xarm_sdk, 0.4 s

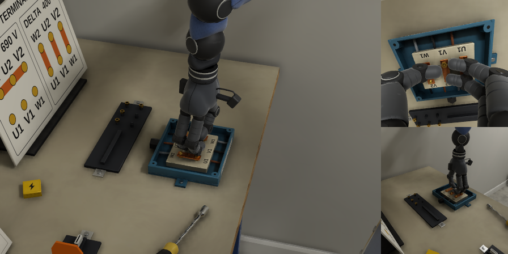R 661 -187 837, 4 0 -100, -21 98 -1, 7, tips 0 -16 158, 15 15 160, -15 13 160. Base. Camera -25 680 1718, 50 -62 -60, -77 -64 2
arm.set_servo_cartesian([660.6, -186.6, 837.0, -179.6, 2.3, -167.8])
arm.set_gripper_position(40)
arm.move_thumb(0.0, -15.6, 158.2)
arm.move_index(15.2, 14.9, 160.4)
arm.move_middle(-15.2, 13.2, 159.8)
base.move(0.0, 0.0, 0.0)

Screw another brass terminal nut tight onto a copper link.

arm.set_servo_cartesian([656.8, -181.8, 836.5, -180.2, 2.0, -121.9])
arm.move_index(15.2, 15.0, 160.7)
arm.move_middle(-15.2, 13.5, 160.1)
base.move(-0.2, 0.1, 0.0)
